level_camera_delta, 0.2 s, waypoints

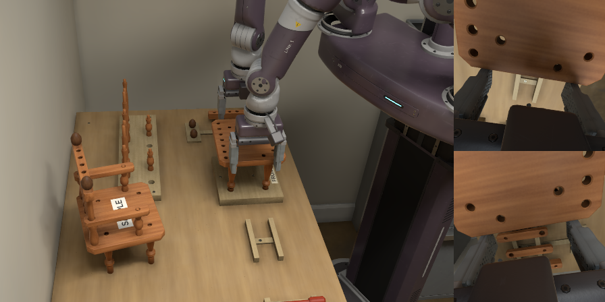R 81 774 1153, 1 100 1, -99 1 -15, 90. L 110 773 957, 1 100 -3, 99 -1 15, 90. Base. Camera 925, 4 61 79, 100 -6 0

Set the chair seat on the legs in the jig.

R497513510500502500499 L495512524503500502501 B500500500
